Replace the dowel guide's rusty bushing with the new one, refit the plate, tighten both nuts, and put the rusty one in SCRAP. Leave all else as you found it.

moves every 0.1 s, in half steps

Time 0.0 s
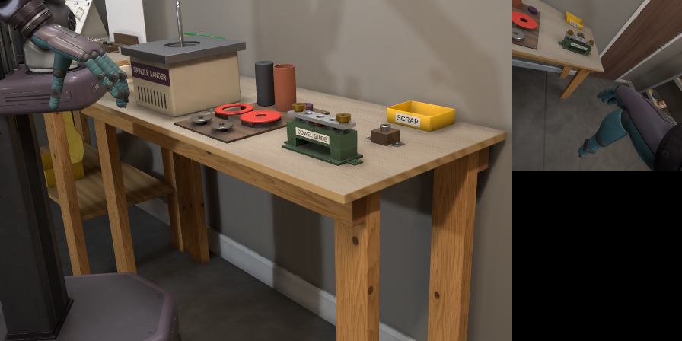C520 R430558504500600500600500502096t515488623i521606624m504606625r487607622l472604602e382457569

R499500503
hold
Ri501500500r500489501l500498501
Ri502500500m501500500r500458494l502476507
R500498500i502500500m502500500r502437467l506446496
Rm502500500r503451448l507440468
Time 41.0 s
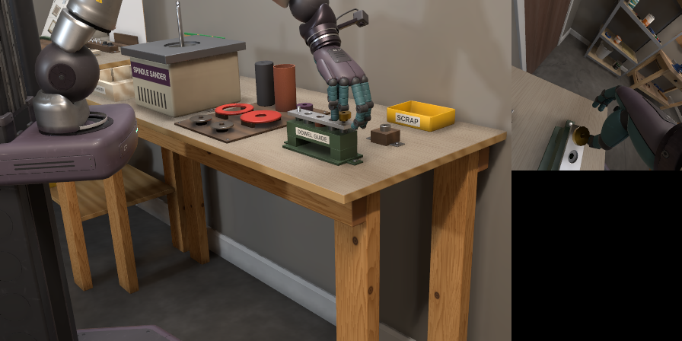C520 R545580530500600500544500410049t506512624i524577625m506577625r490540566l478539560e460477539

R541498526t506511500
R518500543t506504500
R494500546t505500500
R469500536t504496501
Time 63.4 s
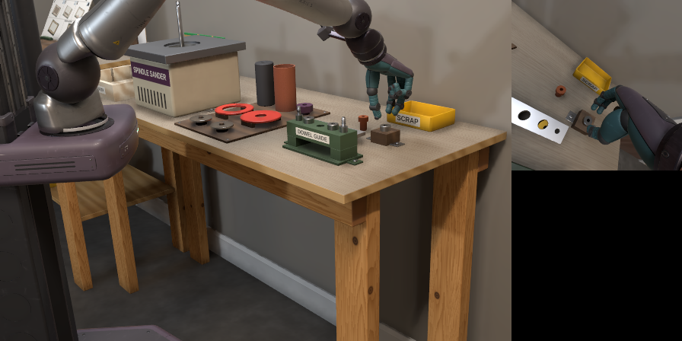C520 R567587566500600500579500561030t515524624i524569625m507569625r490540566l479539559e478500504

hold
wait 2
R497512499
R499526498
R499536498
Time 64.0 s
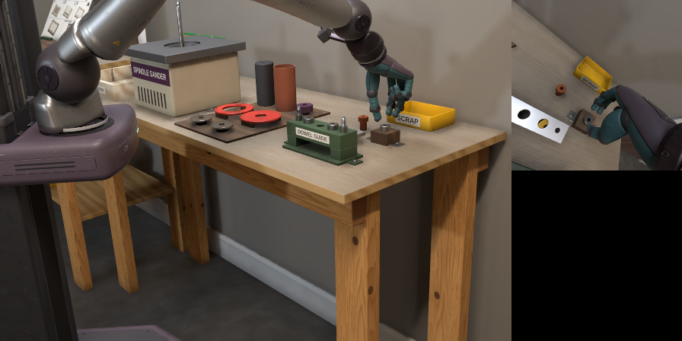C520 R567588566500600500579500561030t515524624i524569625m507569625r490540566l479539559e478501504

R499538498t500505500i499495500m500494500
R497528499
Rt500505500i500495500m500494500
R498506501t500504500i500495500m500495500
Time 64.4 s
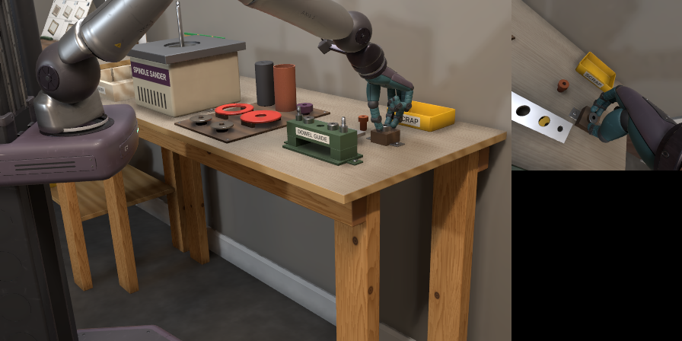C520 R567594566500600500579500561020t515529624i524564625m507564626r490540566l479539559e480503504

Rt500504500i500495500
Rt501505498i499498499m500497498r500500499
Rt502517494i499494497m499493496r500500497l500501498
Rt503526490i498490496m499489495l500500497
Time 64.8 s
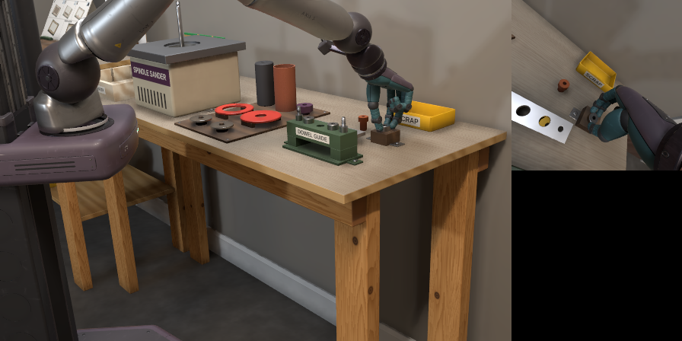C520 R567594566500600500579500561016t515531624i523563625m506561625r490540565l479539558e480503504

Rt503526490i498488496m499489495r500500497l501500497
Ri498486495m500488495r500500497l501501498
Rl501501498
R497498499r500500497l500500498
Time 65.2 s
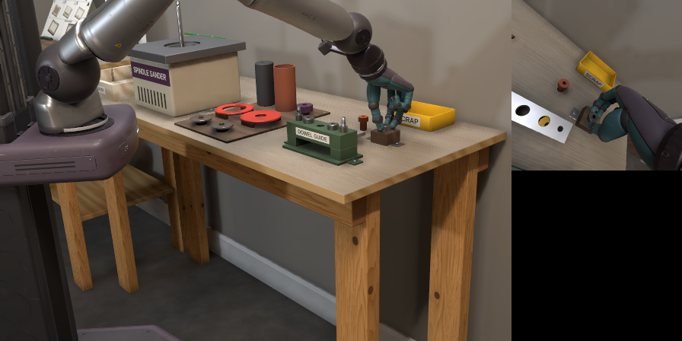C520 R567594566500600500579500561014t515533623i524563625m507560625r491540561l480540555e480503504

R497494499l500500498
R496488500r499500497l500500498
R498480501
R498472501e495496496
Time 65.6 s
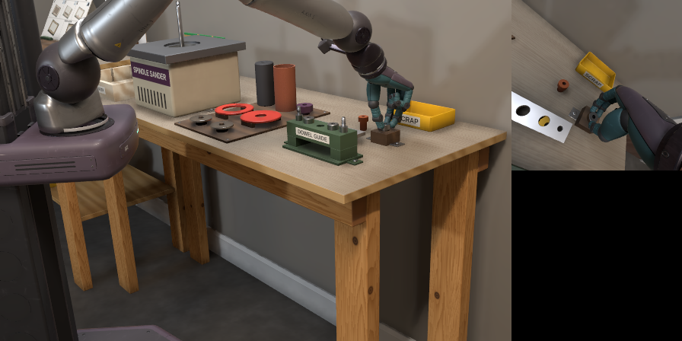C520 R567593565500600500579500561014t515533623i524563625m507560625r490540558l479540553e479503504

R498462501r500501498l500501499e493492495
R495448498e486484494
R489430497e477472494
R467422488r500502499l500501499e457458486
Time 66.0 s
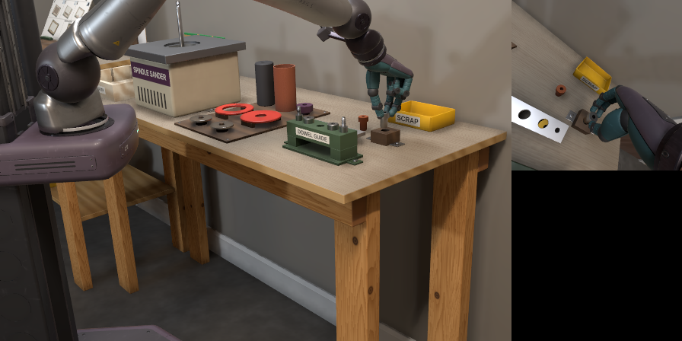C520 R567586566500600500579500561014t515533623i524563625m507560625r490541557l479541552e477500503

R433428476e433442476
R399446467e411432467
R373468460e397430463
R365486457
